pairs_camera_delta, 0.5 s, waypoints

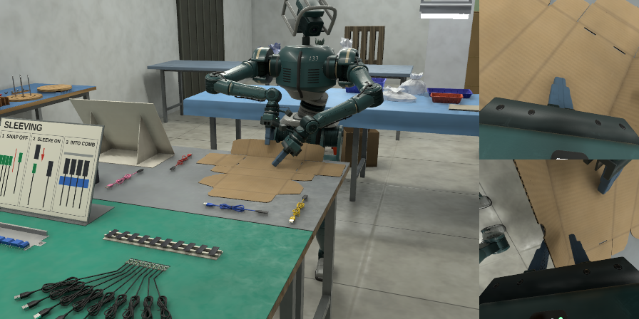R 129 -74 2102, -10 100 -1, -34 -4 -94, 39. L 146 15 1964, -64 75 17, -7 -28 96, 0. Base. Camera 1436, -2 -95 -31

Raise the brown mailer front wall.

R: position x=-2 y=+2 z=-2 rotation rx=-0.1 ry=+0.3 rz=+0.6 grip=-39 | L: position x=+2 y=+7 z=+6 rotation rx=+0.9 ry=+0.6 rz=-0.9 | base forward=+0 left=+0 turn_left=+0.0
